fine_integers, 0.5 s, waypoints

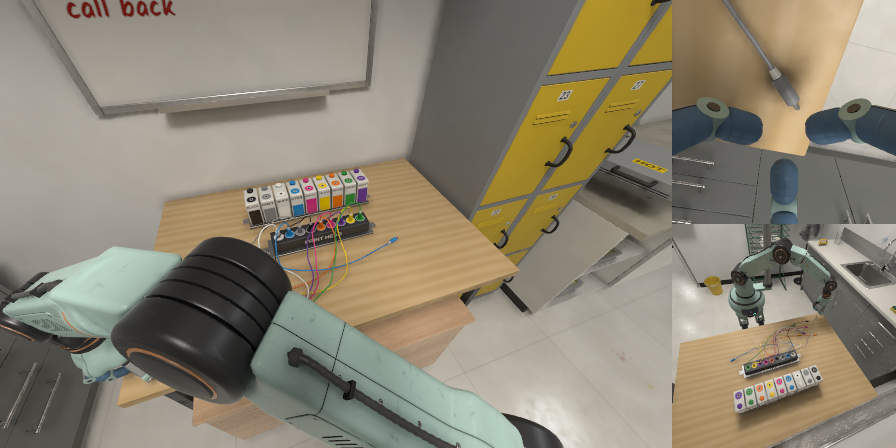R 343 520 64, -1 0 -100, -96 29 0, 29, tips 0 -23 132, 20 11 133, -19 11 132. Base. Camera 49 184 647, 68 -23 -70, -32 -95 0
34345,51970,6392,18732,-25126,4,2916,0,-2275,13231,1954,1144,13278,-1927,1129,13247,0,0,0

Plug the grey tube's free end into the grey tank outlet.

36185,50451,1647,18842,-25044,5,2988,0,-2281,13231,2005,1195,13291,-1946,1149,13261,5,4,2
